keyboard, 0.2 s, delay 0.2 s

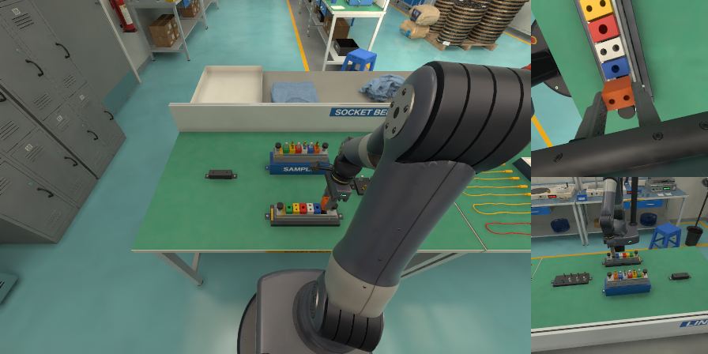R 215 601 369, -11 99 -8, 0 8 100, 33. Base. Head 0 52. Camera 713, 0 78 62, 100 0 0

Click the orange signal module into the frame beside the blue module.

> d1 f8 x33
